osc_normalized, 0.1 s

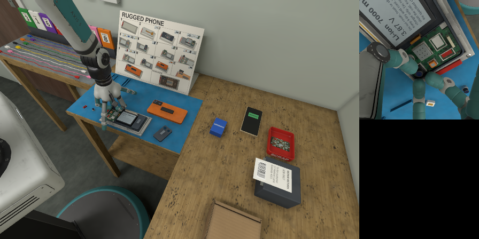R 424 188 20, 0 0 -100, -35 94 0, 17, tips 0 -17 133, 111 -36 131, 10 13 133, -10 13 133, -112 -37 130. Base. Camera 235 -355 604, 47 40 -79, 69 -72 4

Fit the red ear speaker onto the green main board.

[0.002, -0.004, 0.045, 0.000, 0.000, 0.000, 0.78, 0.000, 0.000, 0.000, 0.000, 0.000, 0.000, 0.000, 0.000, 0.000, 0.000, 0.000, 0.000, 0.000, 0.000, 0.000, 0.000, 0.000, 0.000]
